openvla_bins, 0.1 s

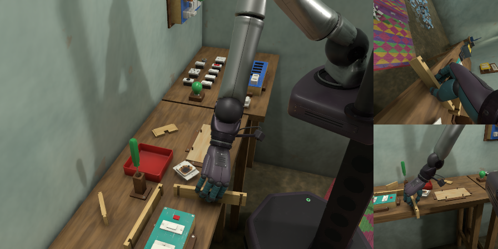R 67 191 842, -29 76 58, 1 60 -80, 7, tips 16 36 124, 21 59 125, 4 57 125, -13 54 122, -28 54 110. Camera 682, -2 -80 -60

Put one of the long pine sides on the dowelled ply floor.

128 127 127 128 128 128 0 128 128 128 128 128 128 128 128 128 128 128 128 128 128 128
